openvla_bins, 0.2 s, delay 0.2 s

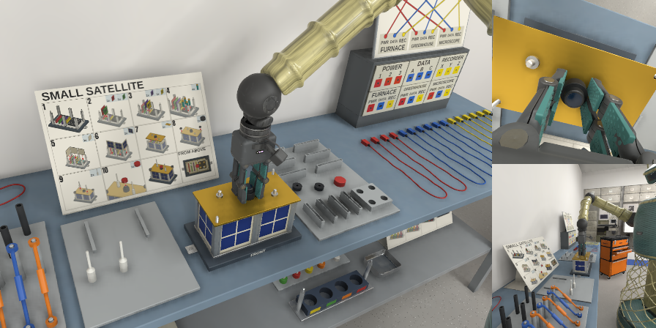R 4 56 924, -9 82 57, -87 21 -44, 32. Camera 1518, 9 -81 -57

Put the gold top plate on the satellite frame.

128 129 129 126 127 128 95
